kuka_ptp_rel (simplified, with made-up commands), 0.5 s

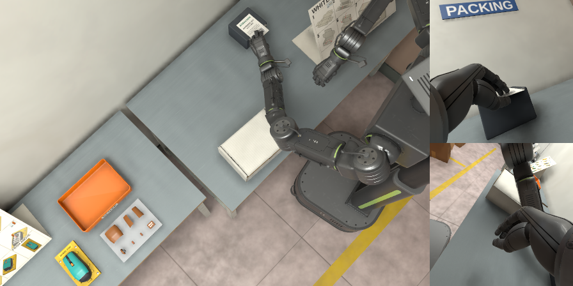R joints 95 52 -110 139 70 -43 25, 333 -61 132, -9 -1 -100, 36 93 -4, 6, tips 13 30 105, 18 48 105, 4 48 106, -11 49 102, -23 51 92. L joints 59 7 -92 55 102 29 -11, 658 -123 80, 51 -68 -53, -63 12 -77, 7, tips 13 -28 104, 20 -46 106, 5 -50 106, -8 -33 56, -18 -33 50. Torso joints 713. Base. Camera 234 637 1540, 21 -18 -96, -81 -58 -7

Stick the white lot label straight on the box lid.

R: PTP_REL {A1 0.00, A2 -0.04, A3 0.00, A4 -0.07, A5 0.06, A6 0.02, A7 -0.05}
R: GRIP(6.0)
L: PTP_REL {A1 0.18, A2 0.24, A3 0.19, A4 0.37, A5 0.34, A6 -0.24, A7 -0.35}
L: GRIP(0.0)
L: SET_thumb({thumb_x 2.5, thumb_y -13.7, thumb_z -6.0})
L: SET_index({index_x -1.9, index_y 5.4, index_z -2.5})
L: SET_middle({middle_x -0.8, middle_y 9.0, middle_z -2.4})
L: SET_ring({ring_x 0.0, ring_y 0.0, ring_z -3.0})
L: SET_little({little_x -0.5, little_y -0.5, little_z -1.5})
